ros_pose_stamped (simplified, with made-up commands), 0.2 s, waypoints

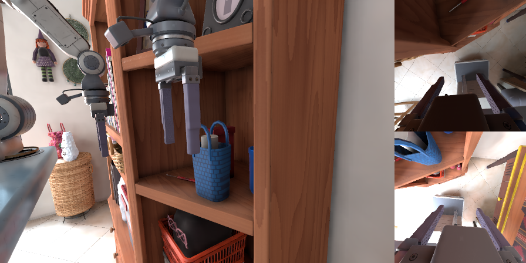R 583 -179 209, 0 0 -100, 0 -100 0, 80. L 489 165 143, 0 0 -100, 0 -100 0, 80. Camera 453 -460 272, 50 85 -16, 86 -51 -5
right_pose: {position: {x: 0.5826, y: -0.1785, z: 0.2088}, orientation: {x: 1.000, y: 0.000, z: 0.000, w: 0.000}}
right_gripper: {position: 0.0800}
left_pose: {position: {x: 0.4890, y: 0.1653, z: 0.1426}, orientation: {x: 1.000, y: 0.000, z: 0.000, w: 0.000}}
left_gripper: {position: 0.0800}

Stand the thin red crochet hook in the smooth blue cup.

right_pose: {position: {x: 0.5827, y: -0.1785, z: 0.1806}, orientation: {x: 1.000, y: 0.000, z: 0.000, w: 0.000}}
left_pose: {position: {x: 0.4891, y: 0.1653, z: 0.1154}, orientation: {x: 1.000, y: 0.000, z: 0.000, w: 0.000}}
